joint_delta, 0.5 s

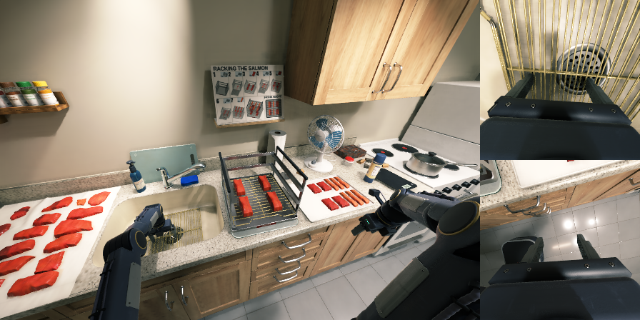R joints 38 15 -13 92 2 49 -53, 376 -551 314, 26 0 -97, 0 -100 0, 68. L joints 17 86 -3 27 -18 62 0, 658 342 19, 0 0 -100, 15 -99 0, 104. Torso joints 582. Base. Head -8 32. Camera 62 -13 887, 84 -12 -53, -14 -99 0

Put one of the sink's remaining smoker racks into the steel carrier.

R501499500501500500499500 L483425498573501507511490 B500500500
